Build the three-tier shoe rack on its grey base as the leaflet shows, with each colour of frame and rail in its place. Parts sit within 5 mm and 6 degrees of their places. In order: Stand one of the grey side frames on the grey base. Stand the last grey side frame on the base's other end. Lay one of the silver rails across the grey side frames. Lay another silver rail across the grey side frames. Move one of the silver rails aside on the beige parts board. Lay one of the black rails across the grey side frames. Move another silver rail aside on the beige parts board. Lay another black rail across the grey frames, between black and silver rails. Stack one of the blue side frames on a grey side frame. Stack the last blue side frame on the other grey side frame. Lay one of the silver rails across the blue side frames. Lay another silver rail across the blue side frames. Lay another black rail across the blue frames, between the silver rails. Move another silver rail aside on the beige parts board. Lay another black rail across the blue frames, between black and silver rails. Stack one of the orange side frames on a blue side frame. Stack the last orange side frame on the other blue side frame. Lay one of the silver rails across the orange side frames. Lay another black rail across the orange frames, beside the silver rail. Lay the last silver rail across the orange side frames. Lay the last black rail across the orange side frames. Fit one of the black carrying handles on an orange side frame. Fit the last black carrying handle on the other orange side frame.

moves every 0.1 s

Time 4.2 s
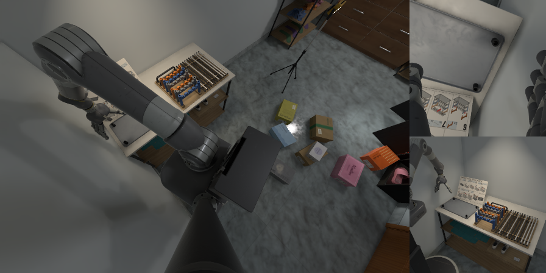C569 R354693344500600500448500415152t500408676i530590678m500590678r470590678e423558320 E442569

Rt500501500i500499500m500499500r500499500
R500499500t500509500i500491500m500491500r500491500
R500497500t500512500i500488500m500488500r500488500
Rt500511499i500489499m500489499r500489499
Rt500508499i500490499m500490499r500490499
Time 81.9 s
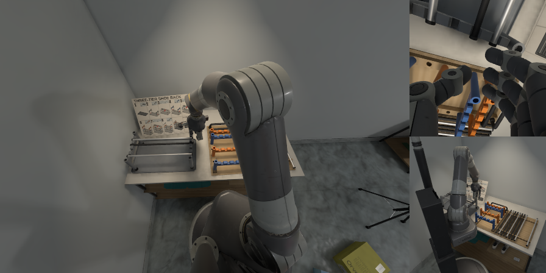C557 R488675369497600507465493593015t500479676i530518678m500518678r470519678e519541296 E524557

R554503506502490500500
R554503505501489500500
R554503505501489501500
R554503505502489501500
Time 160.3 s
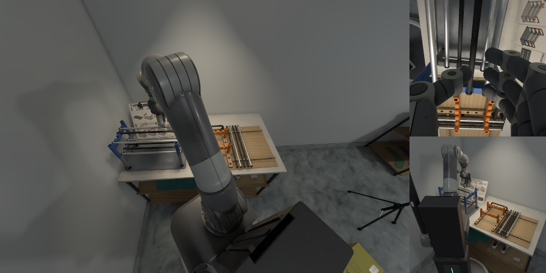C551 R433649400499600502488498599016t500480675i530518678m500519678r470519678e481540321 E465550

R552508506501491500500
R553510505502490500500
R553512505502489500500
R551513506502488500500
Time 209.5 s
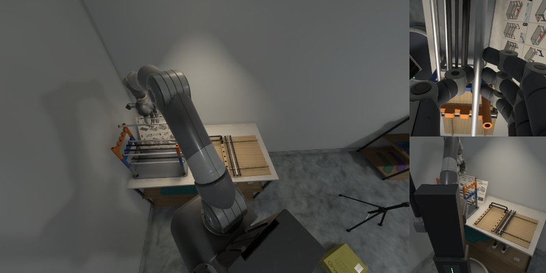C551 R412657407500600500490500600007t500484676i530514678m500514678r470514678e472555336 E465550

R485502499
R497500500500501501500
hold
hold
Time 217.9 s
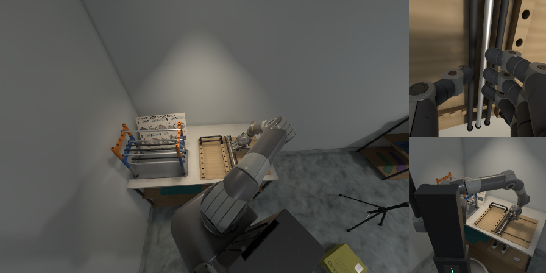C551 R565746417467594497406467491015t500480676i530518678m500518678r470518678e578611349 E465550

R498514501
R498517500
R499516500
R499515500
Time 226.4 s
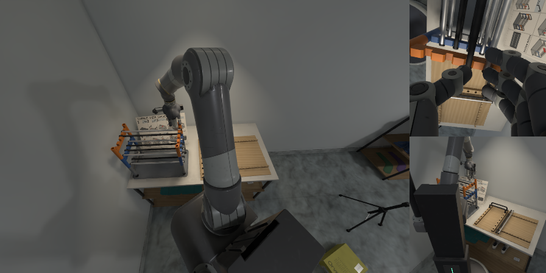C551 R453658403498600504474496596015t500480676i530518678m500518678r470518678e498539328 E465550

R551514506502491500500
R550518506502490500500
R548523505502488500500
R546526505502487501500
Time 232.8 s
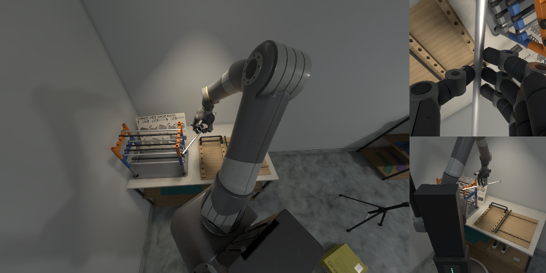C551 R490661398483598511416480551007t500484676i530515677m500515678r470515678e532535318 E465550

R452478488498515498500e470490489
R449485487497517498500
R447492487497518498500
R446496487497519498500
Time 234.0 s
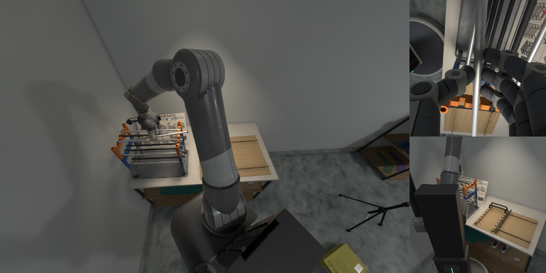C551 R420657379499600503482497598007t500484676i530515677m500515678r470515678e493539327 E465550

R460503490497514500500
R472502493498510500500
R486501496499505501500
hold
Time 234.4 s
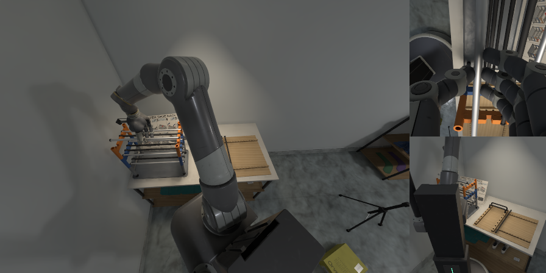C551 R410658377500600500494500600007t500484676i530515677m500515678r470515678e485544330 E465550

hold
hold
hold
hold
R500510500
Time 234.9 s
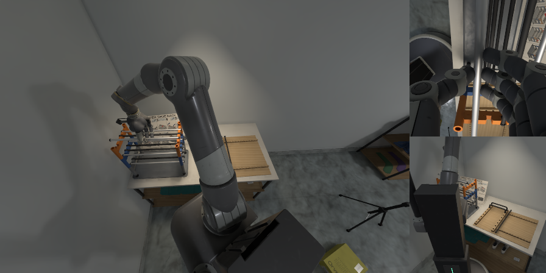C551 R410658377499600500494500600007t500484676i530515677m500515678r470515678e485544330 E465550

R499521500500500499500
R499525500
R499522501t500512495i500493498
R501520499
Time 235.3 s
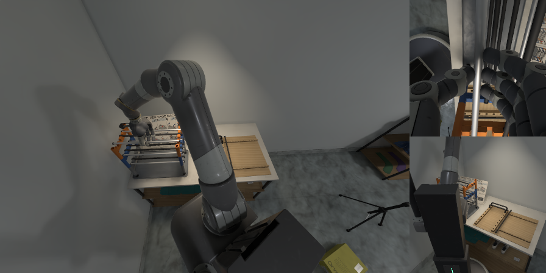C551 R410668377500600500494500600007t500484676i530515677m500515678r470515678e482548333 E465550

R501517499e498507508
R500510500
hold
hold
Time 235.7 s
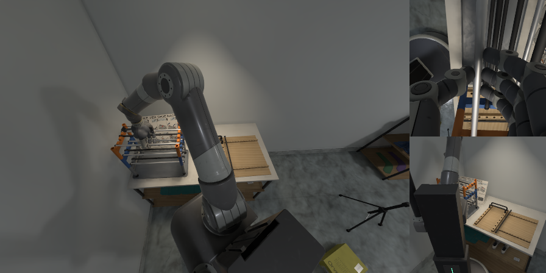C551 R410673377500600500494500600007t500484676i530515678m500515678r470515678e481550335 E465550

hold
Rt500509496i500495498m500494498r500494498
Rt500503499i500498499m500498499r500498499
Rt500499500i500501500m500501500r500501500
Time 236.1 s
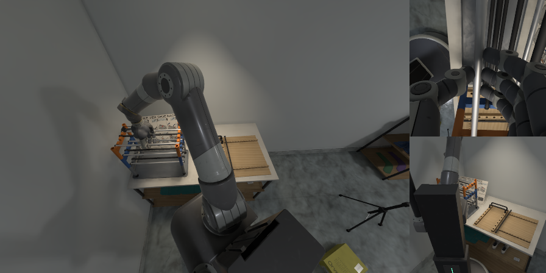C551 R410672377500600500494500600008t500484676i530515678m500515678r470515678e481549335 E465550

Rt500498500i500502500m500502500r500502500
Rt500497500i500504500m500504500r500504500
Rt500497500i500504500m500504500r500504500
Rt500497500i500503500r500503500
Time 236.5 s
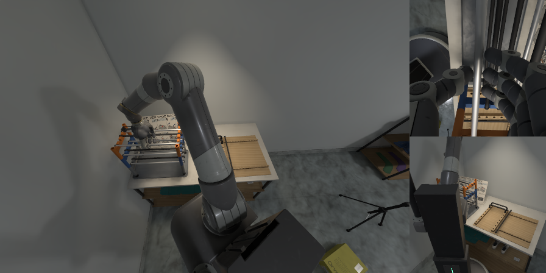C551 R410672377500600500494500600014t500481676i530518678m500518678r470518678e481549335 E465550

Rt500497500
Ri500501500r500501500
hold
R500498500
R500489500
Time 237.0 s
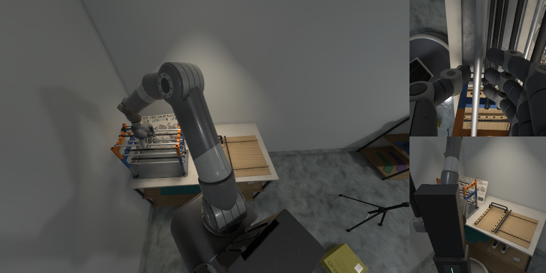C551 R410672377500600500494500600019t500478676i530520678m500520678r470520678e482549335 E465550

R501478500
R506470501
R513468503501498500500t500501500
R528474507501494500500t500504499i500499500m500498500r500499500
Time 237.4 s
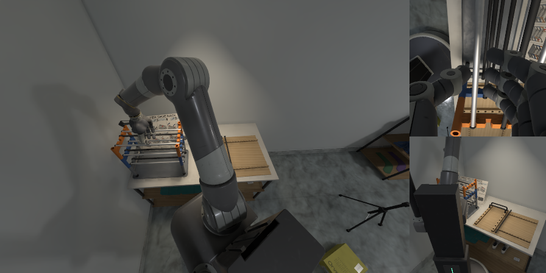C551 R412660378500600501493499600019t500478676i530520678m500520678r470520678e486544330 E465550

R541482510501490500500t500502500i500498500r500498500
R549490513502489500500t500504499
R551497513502489500500t500500501
R551502513502488500500t500499500e528491492
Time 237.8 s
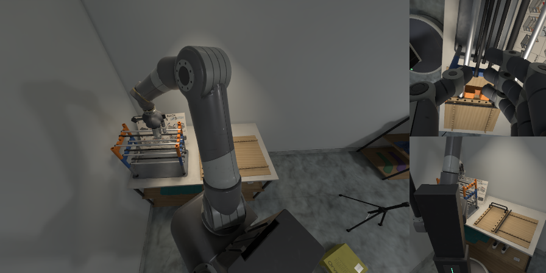C551 R432655383499600504477496597014t500481676i530518678m500518678r470518678e498537324 E465550

R551505514502488500500
R551507514502488500500t500499500
R550510513502488500500
R549513512502488501500
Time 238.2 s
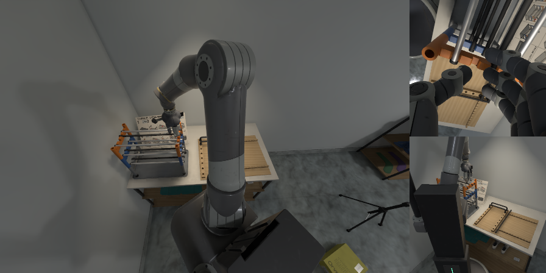C551 R455658389497600507459492591015t500480676i530518678m500518678r470518678e509534321 E465550

R549516512502487501500
R548520512503487501500
R546523512503487501500
R544527512503486501500
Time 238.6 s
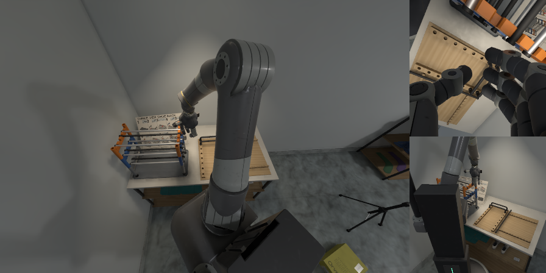C551 R476667395493599510442488580015t500480676i530518678m500518678r470518678e518535322 E465550

R542531511502485502500e531513517
R539533510502486502500e534517519
R538535510503486502500e533519520
R537537509503486502500
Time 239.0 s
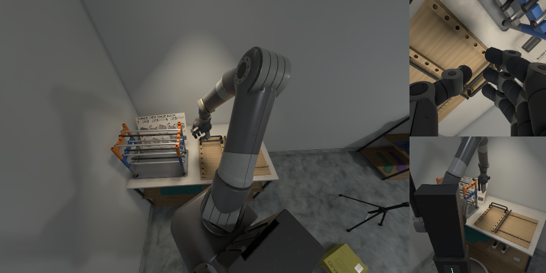C551 R493682399487599511426483565015t500480676i530518678m500518678r470518678e532542331 E465550

R536537509502486502500
R536537509502486502500
R536537510502487502500
R536538509502487503500
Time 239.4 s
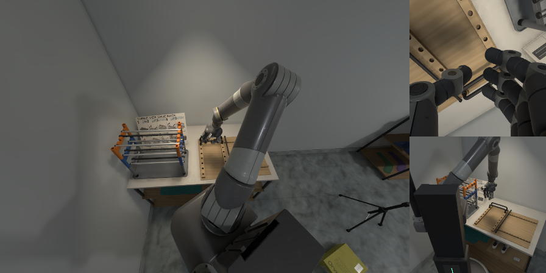C551 R507696403482598510415480549015t500480676i530518678m500518678r470518678e549555339 E465550

R536538510502486503500
R537538510502486502500
R536538509501487502500
R535538509501487502500
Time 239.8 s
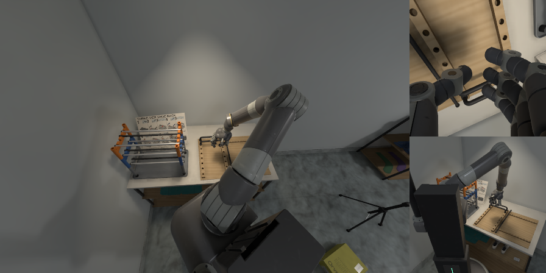C551 R523713407476597507408475530015t500480676i530518678m500518678r470518678e566574343 E465550

R535538509501487502500
R535538509501487503500
R535538510501487503500
R535537510501487502500
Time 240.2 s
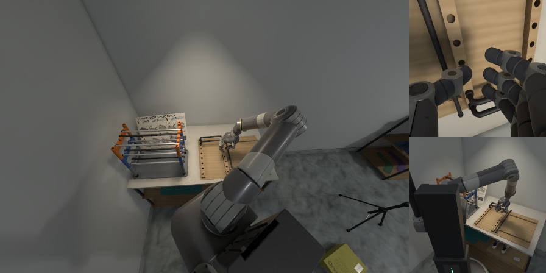C551 R540732412470595502405470508015t500480676i530518678m500518678r470518678e579596344 E465550

R532535509501487502500
R526529507501490501500
R518520505501493501500
R509510502
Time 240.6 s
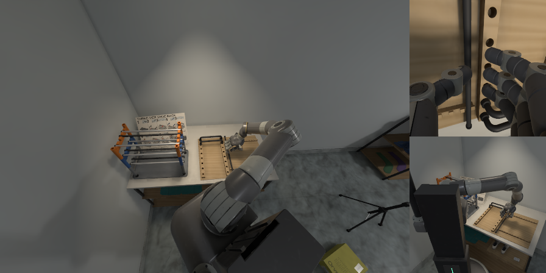C551 R551745415467594497406467492015t500480676i530518678m500518678r470518678e582613345 E465550

R503503500500499499500
hold
hold
R499507501
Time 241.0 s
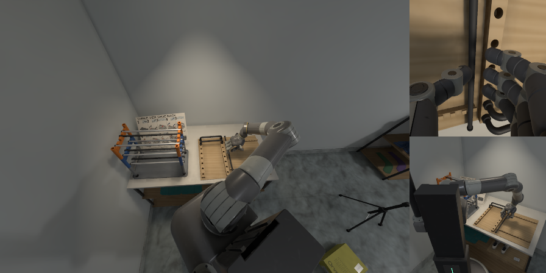C551 R552746415467594497406467491015t500480676i530518678m500518678r470518678e582613345 E465550

R498515501
R498518501
R499516500e501516500
R500514500e500515501
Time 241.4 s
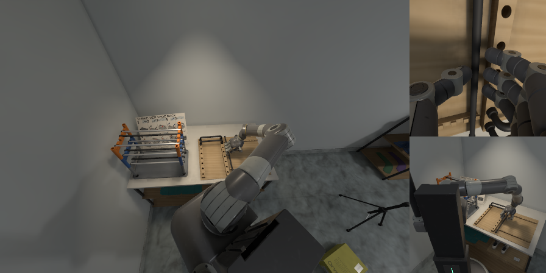C551 R552753416467594497406467491015t500480676i530518678m500518678r470518678e581620346 E465550

R500514500t500504500i500496500m500496500r500496500
R499510500t500505500i500495500m500495500
R500504500t500505500m500495500r500496500
Rt500500499i500499500m500499500r500499500
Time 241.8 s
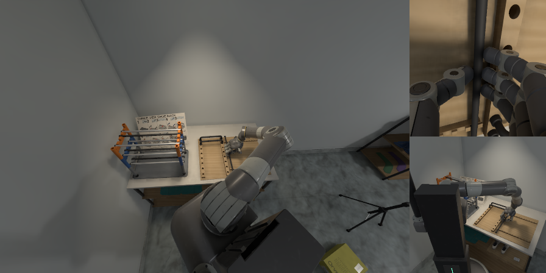C551 R552757416467594497406467492010t500482676i530515678m500515679r470516678e580623347 E465550

Rt500505498i500498499m500497499r500498499
Rt500510496i500495498m500494498r500495498
Rt500514494i500493497m500492497r500493497
R500499500i500493497
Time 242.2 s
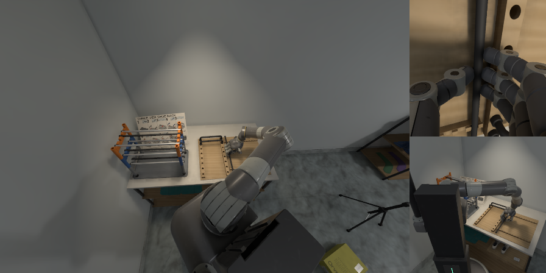C551 R552757416468595497406467492008t500484675i530515678m500515678r470515678e580623347 E465550

R499488500i500492497m500492496r500492497
R499475500t500513495
R499462500500501500500m500492497
R497454498500502500500
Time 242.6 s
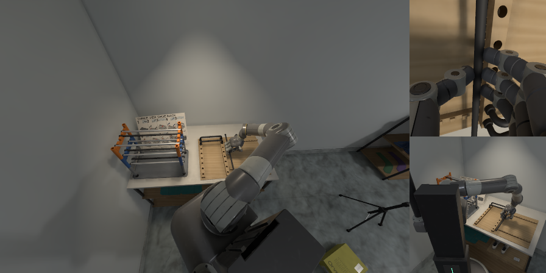C551 R551747416468595498406468492008t500484675i530515678m500515678r470515678e582614345 E465550

R492449498500503500500
R486448497499505499500
R480449496499506499500e495455490
R476450494499507499500e493456488
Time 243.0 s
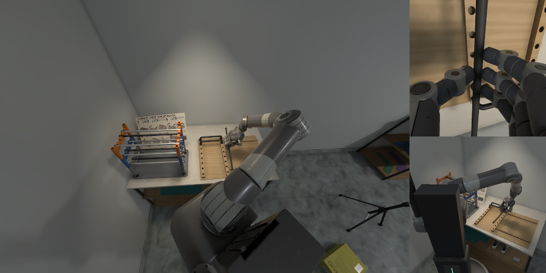C551 R546725414469595500405469499008t500484675i530515678m500515678r470515678e581594341 E465550

R474452493499508499500
R471453493500508499500
R469454493500509499500
R468456493499509499500
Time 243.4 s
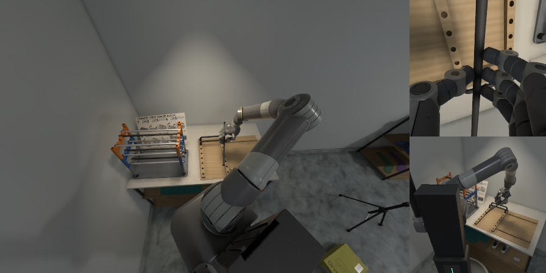C551 R534704411472596505405472511008t500484675i530515678m500515678r470515678e574573336 E465550

R466457492498509499500
R465458492499509499500
R465459492499510498500
R463459491499510498500
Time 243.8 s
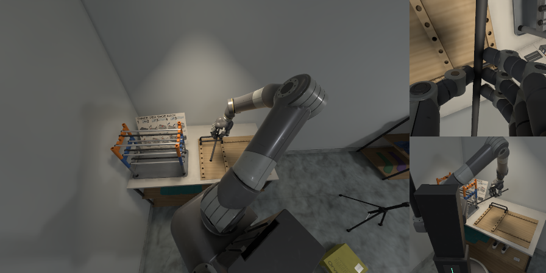C551 R521687408475597507406474524008t500484675i530515678m500515678r470515678e561556330 E465550

R462461491499510498500
R461462491498511498500e469472486
R460464491498512499500
R459466491498512499500
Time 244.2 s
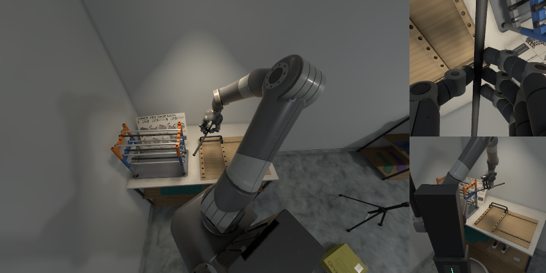C551 R502668404480598510412478542007t500484675i530515678m500515678r470515678e547542324 E465550

R455469490498513498500
R453472489498514497500
R451478489498515497500
R449483489498516498500
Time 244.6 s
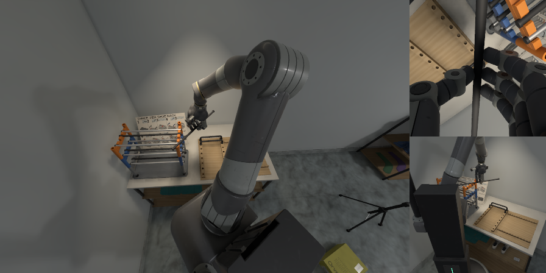C551 R484657400486598511421482558007t500484675i530515678m500515678r470515678e530534318 E465550

R447489489497517498500
R447494488497518498500
R447498488497518498500e474504512
R446500488497518498500e475507516
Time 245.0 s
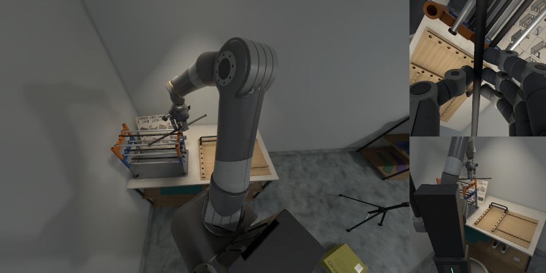C551 R461653394492599510439487578007t500484675i530515678m500515678r470515678e516534321 E465550

R446502488497518499500
R446504489497518499500
R446505488497517499500
R447506488497517499500
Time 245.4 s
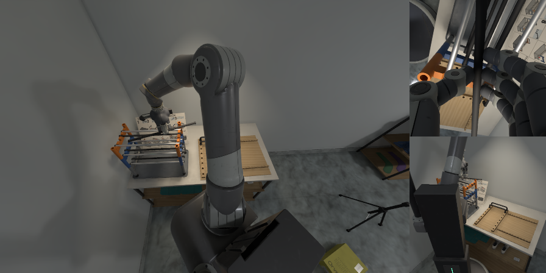C551 R434655388498600506465494594007t500484675i530515678m500515678r470515678e503539329 E465550

R448507489497518500500
R451508489497517500500
R461507491497513500500e475516513
R472505494498509500500e483513509
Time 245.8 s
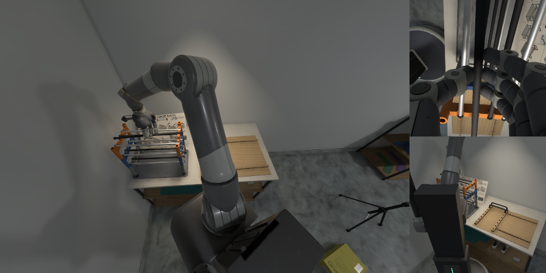C551 R415658383500600501487499599007t500484675i530515678m500515678r470515678e489546335 E465550

R486502497500505501500e491506504
hold
R500499499500500501500
hold
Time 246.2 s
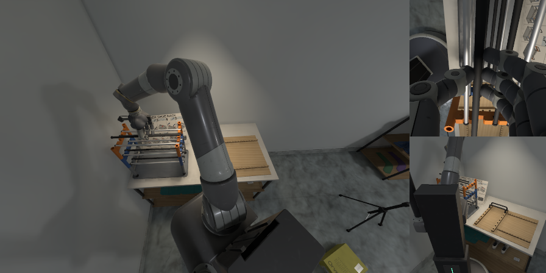C551 R410658382500600500494500600007t500484675i530515678m500515678r470515678e487548336 E465550

R500501502
R500510506
R500519511
R500524512500501500500
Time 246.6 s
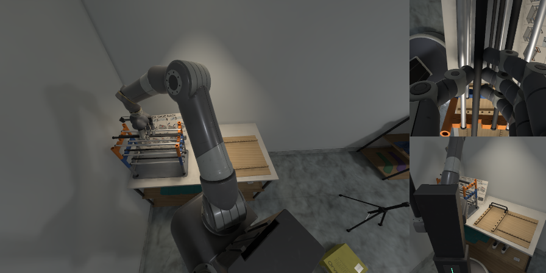C551 R410663385500600500494500600007t500484675i530515678m500515678r470515678e485550339 E465550

R499523509
R500520504
R501517501
R501510500
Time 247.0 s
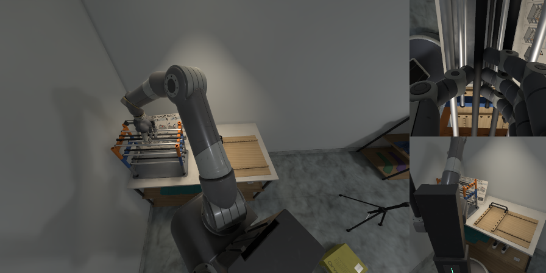C551 R410671387500600500495500600007t500484675i530515678m500515678r470515678e483555342 E465550

R500503500
hold
R500500500
Rt500509496i500494498m500493497r500494498
Rt500503499i500498499m500498499r500498499
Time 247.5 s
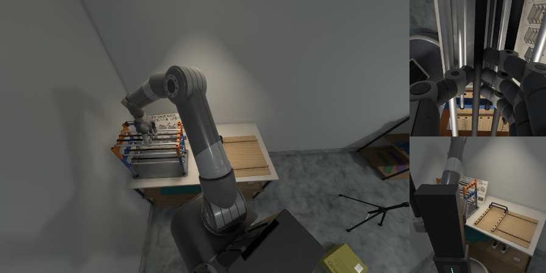C551 R409673387500600500495500600008t500484675i530514678m500514678r470515678e483555342 E465550

Rt500499500i500501500m500501500r500501500
Rt500498500i500502500m500502500r500502500
Rt500498500i500503500m500503500r500503500
hold
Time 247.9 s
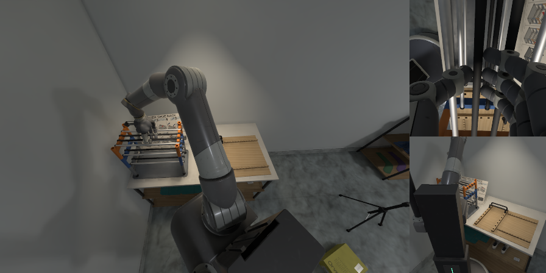C551 R409673387499600500495500600012t500481676i530516678m500516678r470516677e483555342 E465550

hold
Ri500502500m500502500r500503500
R500499500i500502500m500502500
R500490500m500503500
R501478501m500502501r500502501
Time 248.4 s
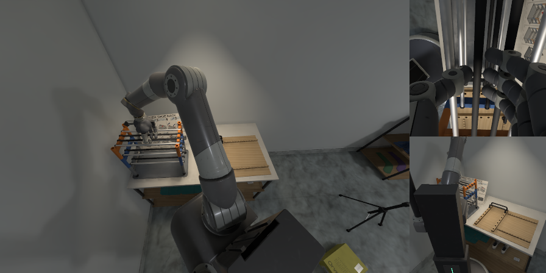C551 R410671387500600500495500600014t500481676i530518678m500518678r470519677e484554341 E465550

R504470502t500499500r500500501
R509467504t500497500i500502500m500502500r500501500
R523471512500499499500r500501500e518487493
R536478519501499499500t500497500e525488495
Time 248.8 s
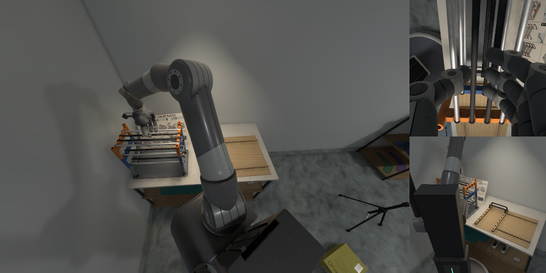C551 R415658390500600501494499600018t500479676i530520678m500520678r470520678e489548338 E465550

R544486523501500500500
R547491523501499500500
R547495523501499500500
R547498523501499500500
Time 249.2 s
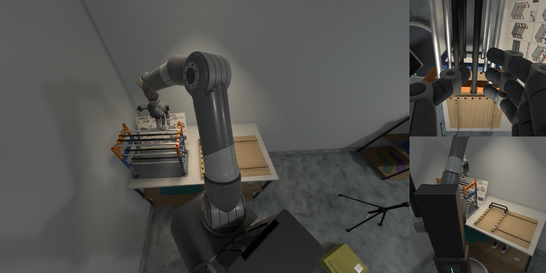C551 R435653400499600503493497600021t500477676i530520678m500521678r470520678e500544335 E465550

R547501524501499500500
R547503524
R547505524501500499500e521502504
R546509524502500500500
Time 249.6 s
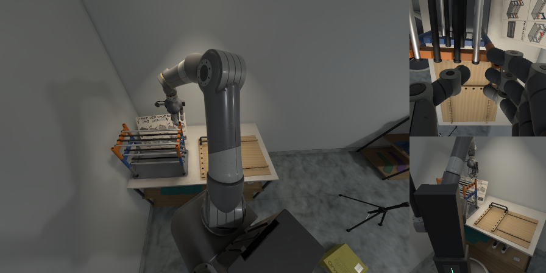C551 R453654409499600504492496600021t500477676i530520678m500521678r470520678e509543336 E465550

R545514523
R543519522
R539527520
R534534518
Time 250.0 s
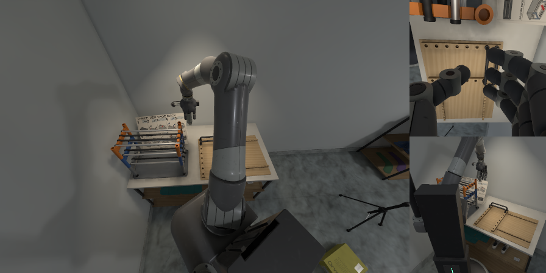C551 R474663421499600505492495600021t500477676i530520678m500521678r470520678e517547341 E465550

R531539515
R528542514e513521520
R526543513e513524521
R525544513e511525520
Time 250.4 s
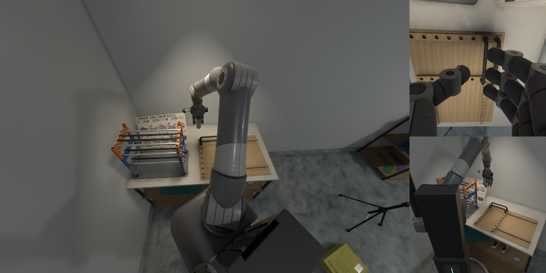C551 R487681427499600505492495600021t500477676i530520678m500521678r470520678e522557350 E465550

R524545513e510526520
R524545512e510527519
R524545512e510529518
R523545512e510531517
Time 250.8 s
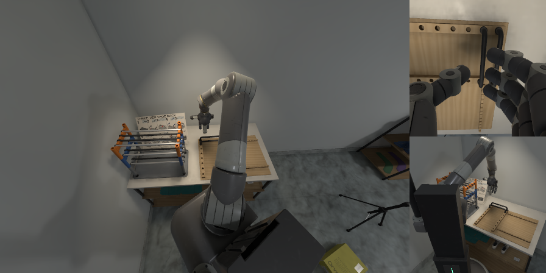C551 R497701433499600505492495600021t500477676i530520678m500521678r470520678e527570359 E465550

R523546512e509533517
R522546511e508534516
R522544511502499499500e509534514
R520542511
